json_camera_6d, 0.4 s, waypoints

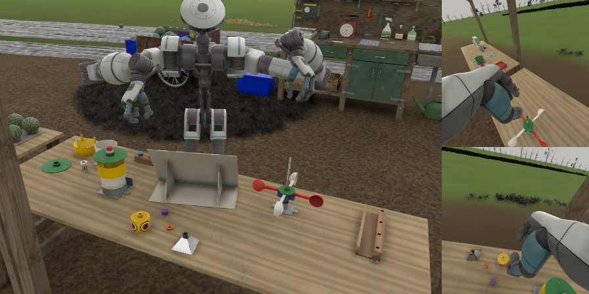R -331 -108 1612, 29 93 22, -59 36 -73, 20, tips 24 30 133, 25 87 135, 8 54 93. L 316 -218 1640, -29 94 19, -70 -34 63, 28, tips 21 -33 153, 30 -82 154, 6 -83 154. Base. Camera 1085, 1 -89 -45
{"right": {"position": [-0.331, -0.108, 1.612], "rotation": [0.758, -0.078, -0.648, -0.586, 0.356, -0.728], "gripper": 0.020, "thumb": [0.024, 0.030, 0.133], "index": [0.025, 0.087, 0.135], "middle": [0.008, 0.054, 0.093]}, "left": {"position": [0.316, -0.218, 1.640], "rotation": [-0.655, -0.049, -0.754, -0.700, -0.337, 0.629], "gripper": 0.028, "thumb": [0.021, -0.033, 0.153], "index": [0.030, -0.082, 0.154], "middle": [0.006, -0.083, 0.154]}, "base": [0.000, 0.000, 0.000]}

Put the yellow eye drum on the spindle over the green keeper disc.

{"right": {"position": [-0.331, -0.107, 1.612], "rotation": [0.758, -0.074, -0.648, -0.587, 0.356, -0.727], "gripper": 0.021, "thumb": [0.024, 0.030, 0.133], "index": [0.025, 0.087, 0.135], "middle": [0.008, 0.054, 0.092]}, "left": {"position": [0.316, -0.218, 1.640], "rotation": [-0.654, -0.049, -0.755, -0.700, -0.337, 0.629], "gripper": 0.028, "thumb": [0.021, -0.034, 0.153], "index": [0.030, -0.082, 0.154], "middle": [0.006, -0.083, 0.154]}, "base": [-0.003, 0.060, -0.204]}
